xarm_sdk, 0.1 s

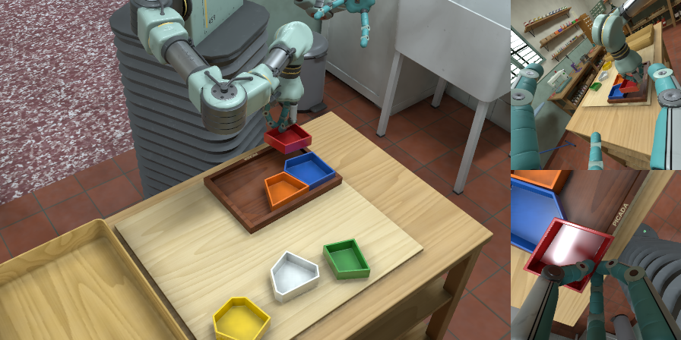R 374 -168 99, -4 -17 -98, -89 45 -4, 0, tips 0 -10 146, 6 4 144, -4 4 145. L 439 93 295, 11 -99 -7, -99 -10 -11, 142, tips 0 82 147, 71 -41 147, -71 -41 147. Base. Camera 858 -1210 1038, -34 64 -69, 88 47 0
right.set_servo_cartesian([373.7, -167.8, 99.2, -177.4, -9.9, -117.3])
right.set_gripper_position(0)
right.move_thumb(0.0, -10.2, 145.5)
right.move_index(6.0, 4.1, 144.3)
right.move_middle(-4.0, 4.1, 145.2)
left.set_servo_cartesian([439.3, 93.1, 295.5, -121.5, -82.3, -142.4])
left.set_gripper_position(850)
left.move_thumb(0.0, 82.0, 146.6)
left.move_index(71.1, -41.0, 146.5)
left.move_middle(-71.1, -41.1, 146.5)
base.move(0.0, 0.0, 0.0)

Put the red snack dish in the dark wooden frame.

right.set_servo_cartesian([373.1, -168.3, 88.1, -177.2, -9.5, -117.8])
right.set_gripper_position(168)
right.move_thumb(0.0, 14.4, 129.1)
right.move_index(-21.5, -12.4, 119.3)
right.move_middle(23.5, -14.1, 118.1)
left.set_servo_cartesian([439.2, 93.3, 295.5, -121.8, -82.2, -142.2])
base.move(0.1, 0.0, 0.0)
